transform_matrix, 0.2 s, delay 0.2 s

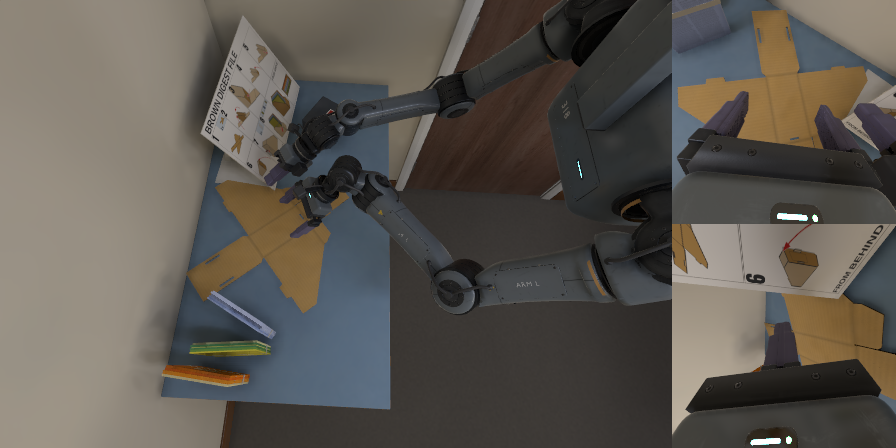R 719 -68 931, 71 37 -60, -51 -31 -80, 0. L 646 50 950, 64 25 -72, 36 -93 0, 94. Base. Camera 529 421 1828, 0 -38 -93, -100 -5 2
right matrix: 0.487 -0.511 0.708 0.719 -0.873 -0.314 0.374 -0.068 0.031 -0.800 -0.599 0.931; gripper: 0.000
left matrix: 0.673 0.364 0.644 0.646 0.263 -0.932 0.251 0.050 0.691 0.001 -0.722 0.950; gripper: 0.094
base: 0.000 0.000 0.000

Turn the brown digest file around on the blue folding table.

right matrix: 0.687 -0.446 0.573 0.716 -0.726 -0.449 0.521 -0.074 0.025 -0.774 -0.633 0.951
left matrix: 0.669 0.499 0.551 0.610 0.384 -0.867 0.319 0.008 0.637 -0.002 -0.771 0.965
